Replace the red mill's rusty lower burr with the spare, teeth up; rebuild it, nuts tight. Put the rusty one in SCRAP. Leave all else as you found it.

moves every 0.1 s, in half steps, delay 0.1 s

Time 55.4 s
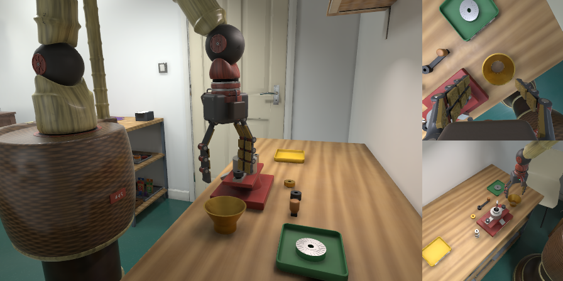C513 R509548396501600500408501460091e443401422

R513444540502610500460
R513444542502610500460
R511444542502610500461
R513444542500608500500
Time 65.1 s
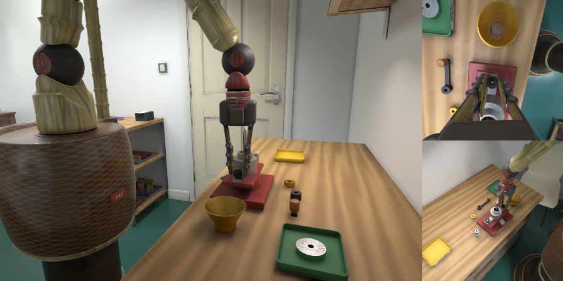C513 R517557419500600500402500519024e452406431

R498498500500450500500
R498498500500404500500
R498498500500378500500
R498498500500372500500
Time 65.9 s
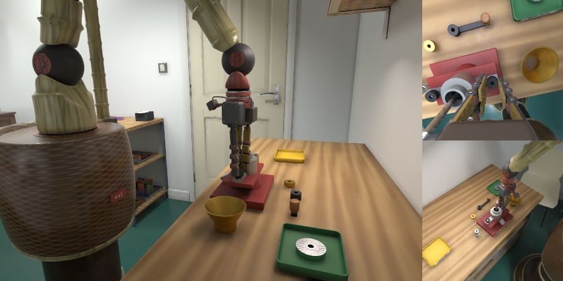C513 R517557419500600500479500402024e452406431

R498498500500370500500
R498498500500372500500
R498498500500372500500
R498498500500372500500
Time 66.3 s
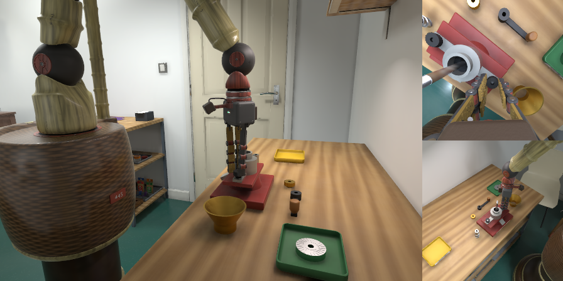C513 R517557419500600500555500416024e453406431

R498498500500372500500
R496498500500372500500
R496498500500372500500
R496498500500370500500
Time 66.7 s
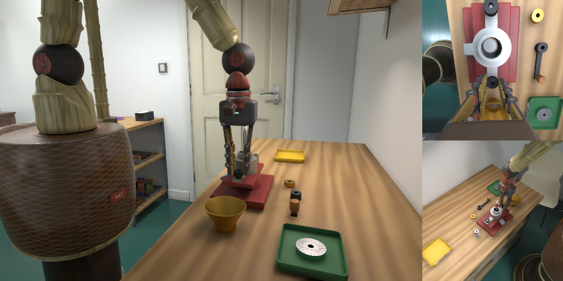C513 R517557419500600500600499490024e452406431

R496498500500370500500
R496498500500372500500
R496498500500372500500
R496498500500380500500
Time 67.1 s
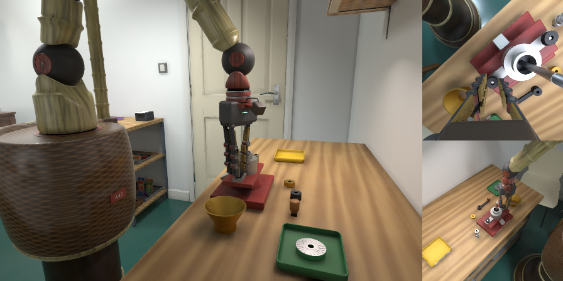C513 R517557419501600500570500572024e452406431

R496498500500422500500
R496498500500468500500
hold
hold
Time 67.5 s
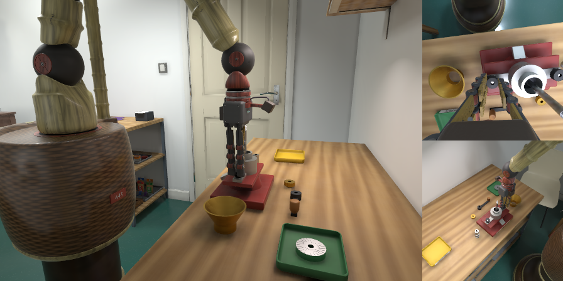C513 R517557419501600500540500591024e452406431

R496498500500500500510
hold
hold
hold
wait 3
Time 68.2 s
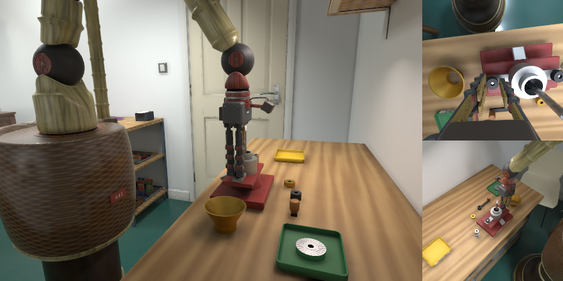C513 R517557419501600500541500591035e452406431

hold
R498496498500508500500
R498496498500550500500
R498496498500596500500
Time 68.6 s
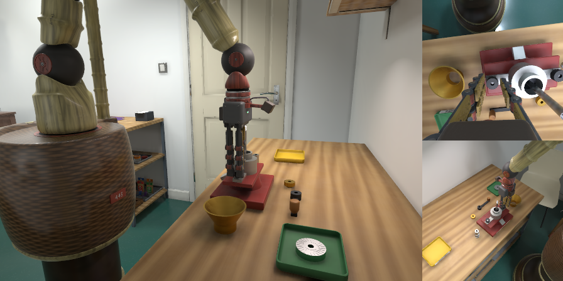C513 R517557419500600500545500589034e452406431

R498496500500622500500
R498496500500628500500
R498496500500628500500
R498498498500628500500
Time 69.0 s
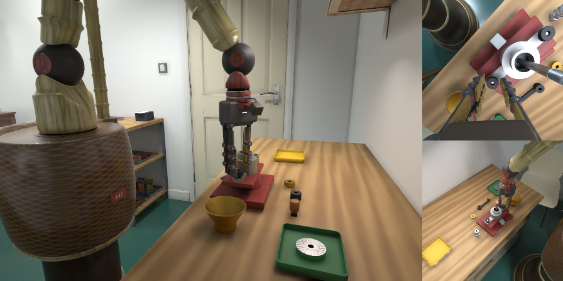C513 R517557419500600500596500527034e452406431

R498498498500628500500
R496496500500628500500
R496496500500628500500
R496496500500628500500
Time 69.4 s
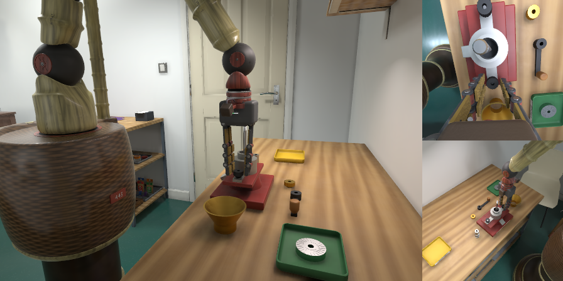C513 R517557419500600500581500442034e452406431

R498498498500630500500
R498496498500630500500
R498496498500628500500
R496496500500628500500
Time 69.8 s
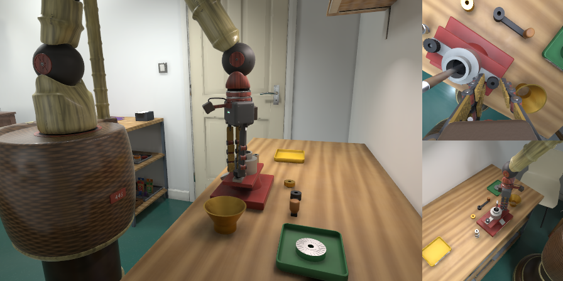C513 R517557419500600500504500400034e452406431

R496498500500628500500
R498498500500628500500
R498496500500628500500
R498496500500628500500
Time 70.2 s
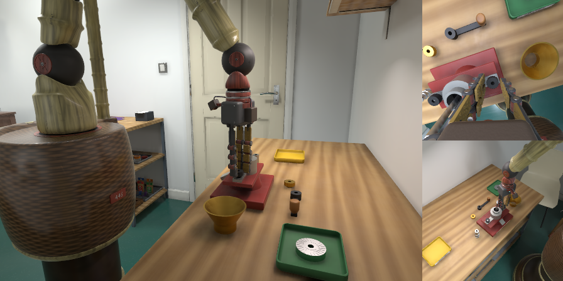C513 R517557419500600500425500434034e453406431

R496496498500628500500
R496496498500620500480
R498496498500578500500
R498496500500532500500
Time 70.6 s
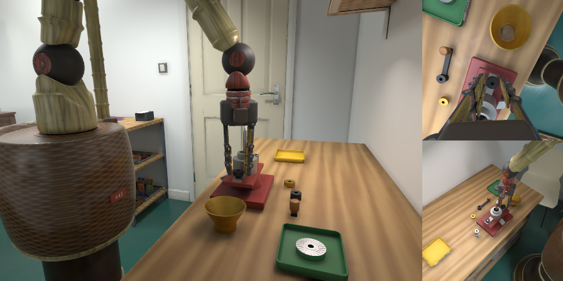C513 R517557419500600500401500513034e452406431

R498498500
hold
R498498500500500498500
hold
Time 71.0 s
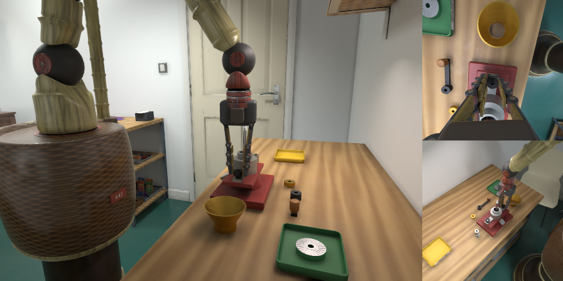C513 R517557419500600500402500519025e453406431

hold
R498496500500492500500
R498496500500450500500
R498496500500404500500
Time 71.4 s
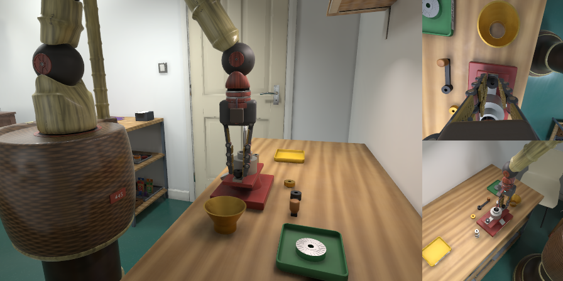C513 R517557419500600500401500514025e452406431

R498496500500378500500
R498496500500372500500
R498496500500372500500
R498496500500372500500
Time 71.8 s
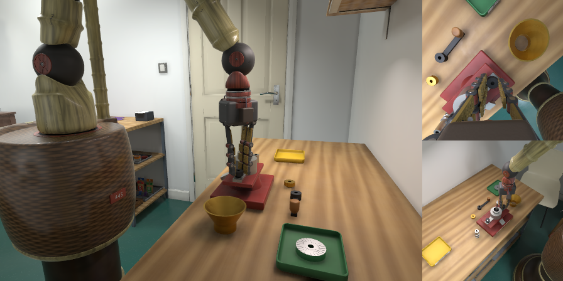C513 R517557419500600500423500436024e452406431

R498496500500372500500
R498496500500372500500
R498496500500372500500
R498496500500370500500
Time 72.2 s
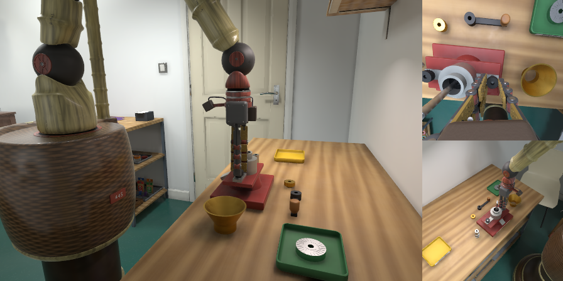C513 R517557419500600500502500400024e452406431

R498496500500370500500
R498496500500372500500
R498496500500372500500
R498496500500372500500
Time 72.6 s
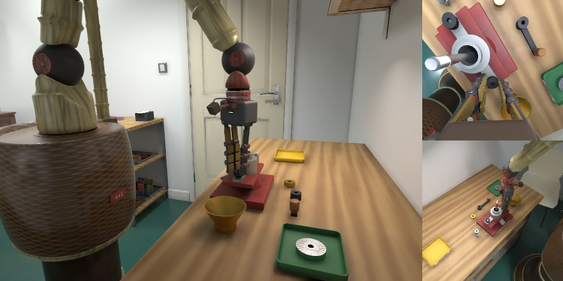C513 R517557419500600500579500439024e452406431

R498496500500372500500
R498496500500372500500
R496496500500372500500
R496496500500372500500
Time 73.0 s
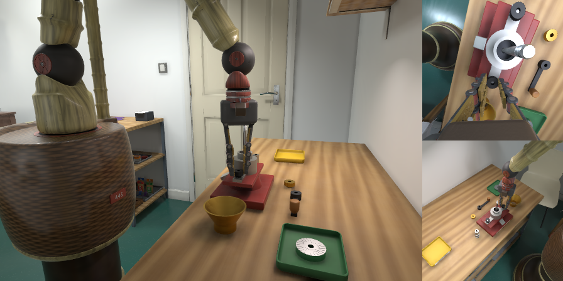C513 R517557419501600500594499534024e452406431

R496496500500370500500
R496496500500378500510
R496496500500422500500
R496496500500468500500
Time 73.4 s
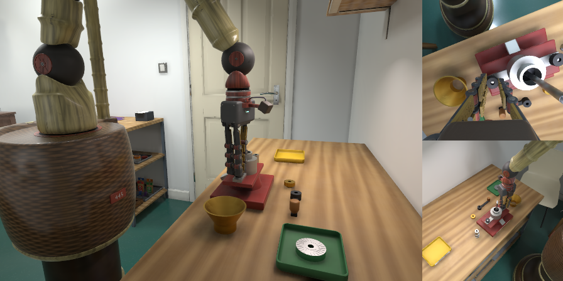C513 R517557419501600500543500590024e452406431

hold
hold
hold
hold
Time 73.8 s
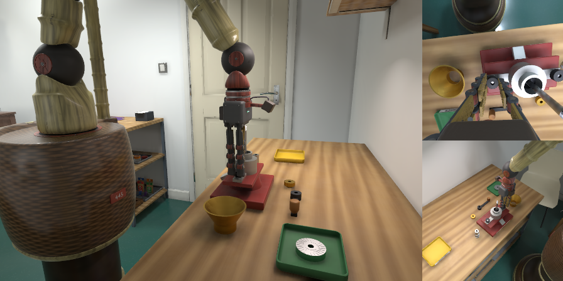C513 R517557419501600500540500591034e452406431

hold
R500498498500508500500
R498498498500550500500
R498496500500596500500
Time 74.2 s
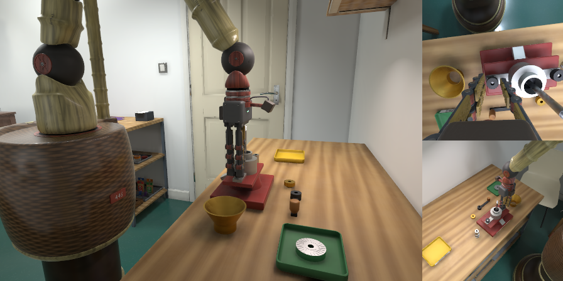C513 R517557419501600500551500586035e452406431

R496496500500622500500
R498496500500628500500
R496498498500628500500
R498498498500628500500
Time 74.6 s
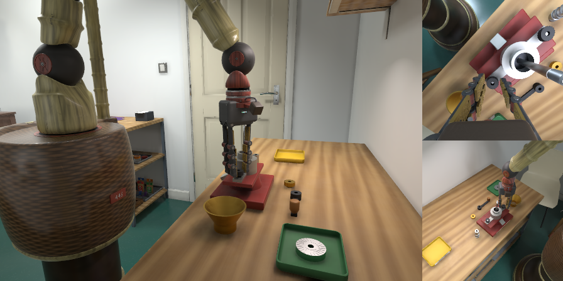C513 R517557419500600500596500527035e452406431

R498496500500628500500
R498496500500628500500
R496496500500628500500
R496498498500628500500
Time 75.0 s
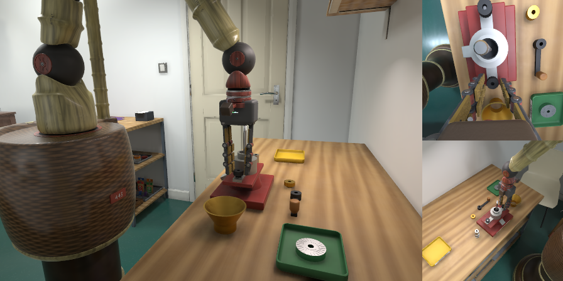C513 R517557419500600500581500442035e452406431

R498496498500628500500
R498496498500628500500
R498496500500630500500
R496498500500630500500
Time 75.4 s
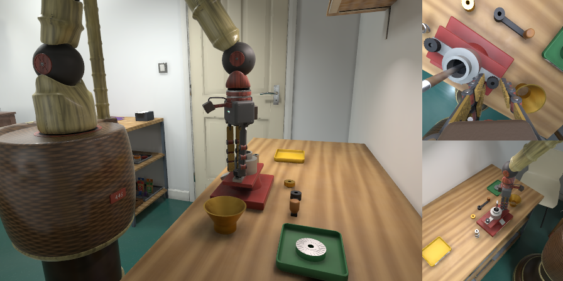C513 R517557419500600500505500400035e452406431

R496498500500628500500
R496496500500628500500
R498496498500628500500
R498496498500628500500
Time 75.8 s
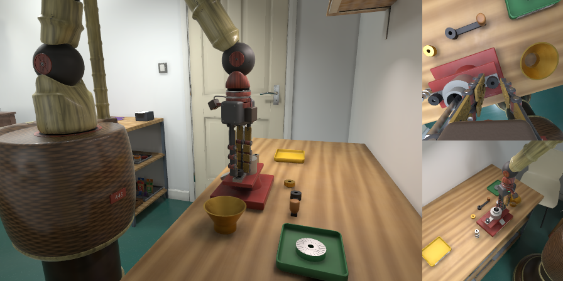C513 R517557419500600500425500434035e452406431

R498498500500628500500
R498496500500628500500
R498496500500628500500
R498496498500620500480
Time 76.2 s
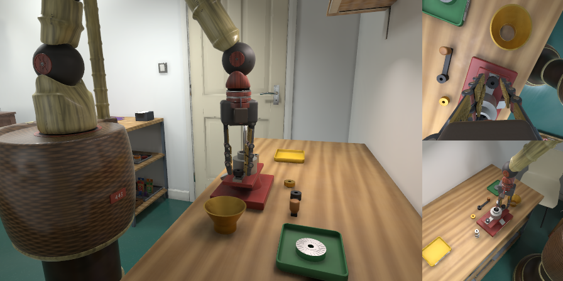C513 R517557419500600500401500517035e452406431

R496496500500578500500
R496496500500532498500
hold
R498498498500500500500
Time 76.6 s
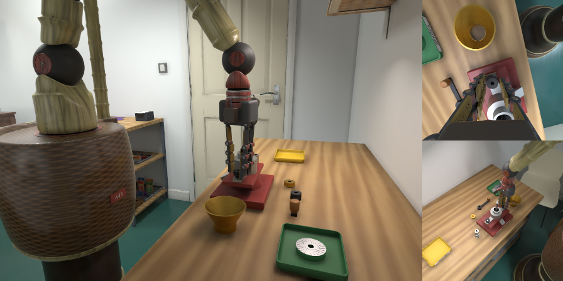C513 R517557419501600500419500559026e452406431

hold
hold
hold
hold
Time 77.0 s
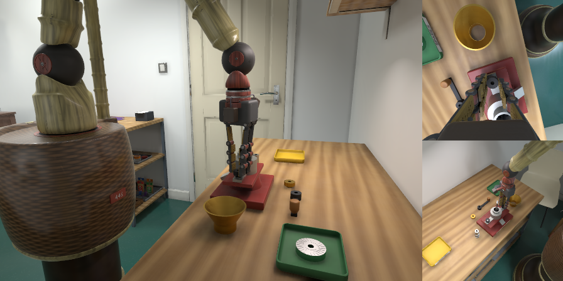C513 R517557419500600500419500559024e452406431

hold
R498498500500450500500
R498498500500400500500
R498498498500374500500
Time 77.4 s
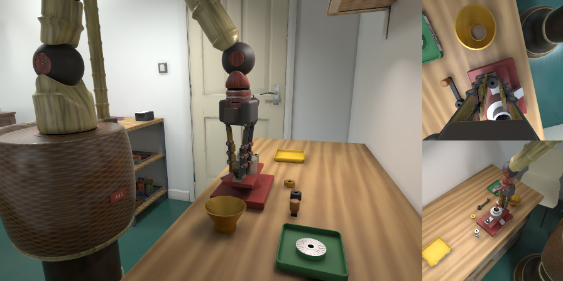C513 R517557419500600500409500541024e452406431

R498498498500372498500
R498498498500372498500
R498498500500372500500
R498496500500372500500
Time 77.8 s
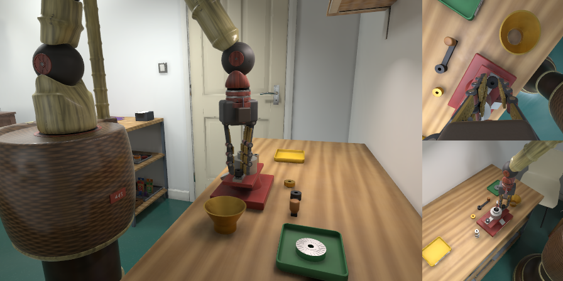C513 R517557419500600500411500455024e452406431

R498496500500372498500
R498496500500372498500
R498496500500372500500
R498496500500372500500
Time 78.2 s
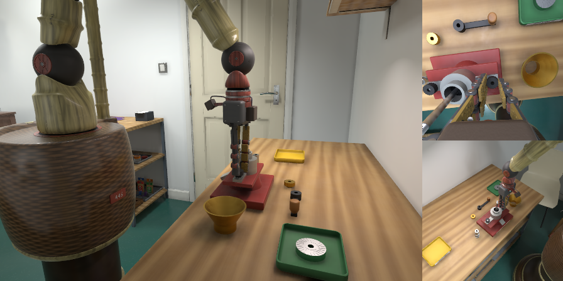C513 R517557419500600500480500402024e452406431

R498496500500372500500
R498496500500372500500
R498496500500370500500
R498496500502370500500
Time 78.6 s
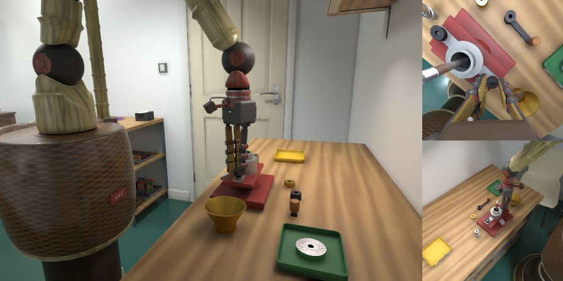C513 R517557419500600500564499423024e452406431

R498496502502372500500
R498496502500372500500
R496496502500372500500
R496496502500372500500
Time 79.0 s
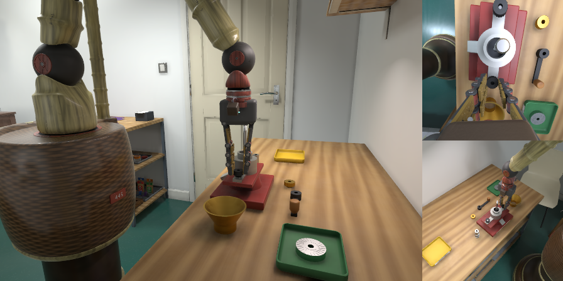C513 R517557419500600500600500502024e452406431

R496496500502372500500
R496496500502372500500
R496496500502380500500
R496494500500422500500
